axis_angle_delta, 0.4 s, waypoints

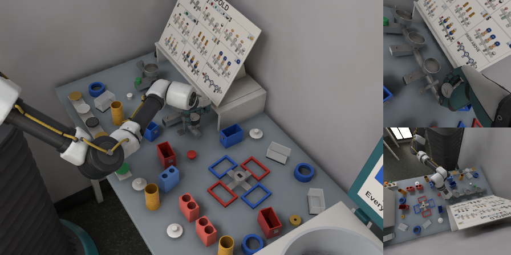R 458 -544 94, -1 1 -100, 99 -13 -1, 36, tips 16 22 124, 24 72 125, 6 74 126, -10 40 63, -21 39 57. Base. Camera -515 -887 1186, 63 22 -74, 34 -94 0

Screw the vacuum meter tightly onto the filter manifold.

position: -0.1 -0.2 0.0; rotation: -0.02 0.00 -1.00 42.4; gripper: 2.2; thumb: 0.0 1.5 -0.3; index: -0.1 -1.1 -0.2; middle: 0.0 -1.0 -0.3; ring: 0.0 0.0 -0.4; little: 0.0 0.0 -0.3
base: 0.0 0.0 0.0
